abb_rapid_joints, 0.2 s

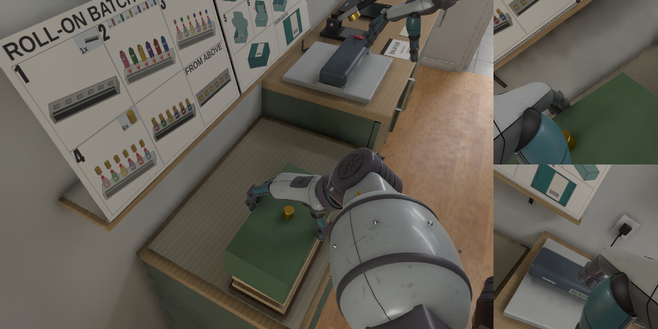R joints 94 74 -94 121 45 -56 63, 631 -346 283, 4 0 -100, 100 -2 4, 119, tips 21 -14 152, 30 130 154, 6 130 155. L joints 56 67 -71 125 18 -66 78, 580 286 159, 9 1 -100, -99 -13 -9, 119, tips 21 21 147, 30 -138 148, 6 -137 151. Torso joints 535. Camera 357 695 783, 45 -55 -70, -79 -62 -2
T_ROB_R: MoveAbsJ [93.5,74.3,-94.5,121.1,44.8,-56.0,62.9], vmax, fine, tool0;
T_ROB_R: g_MoveTo 119.0;
T_ROB_R: Set_thumb [21.3,-13.6,151.9];
T_ROB_R: Set_index [29.9,129.6,153.6];
T_ROB_R: Set_middle [5.8,130.3,154.5];
T_ROB_L: MoveAbsJ [56.3,66.6,-71.2,124.7,18.1,-65.7,78.5], vmax, fine, tool0;
T_ROB_L: g_MoveTo 119.0;
T_ROB_L: Set_thumb [20.9,21.1,147.3];
T_ROB_L: Set_index [30.1,-137.8,148.3];
T_ROB_L: Set_middle [6.4,-136.7,150.9];
Set_torso [534.6];

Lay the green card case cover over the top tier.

T_ROB_R: MoveAbsJ [93.6,74.3,-94.5,121.1,44.9,-56.0,62.8], vmax, fine, tool0;
T_ROB_R: Set_thumb [21.2,-13.5,151.9];
T_ROB_R: Set_index [30.0,129.5,153.6];
T_ROB_R: Set_middle [5.7,130.2,154.5];
T_ROB_L: MoveAbsJ [55.4,66.4,-71.3,124.7,15.2,-65.7,80.1], vmax, fine, tool0;
T_ROB_L: Set_thumb [19.9,9.3,150.6];
T_ROB_L: Set_index [30.0,-127.4,152.0];
T_ROB_L: Set_middle [6.7,-129.1,152.1];
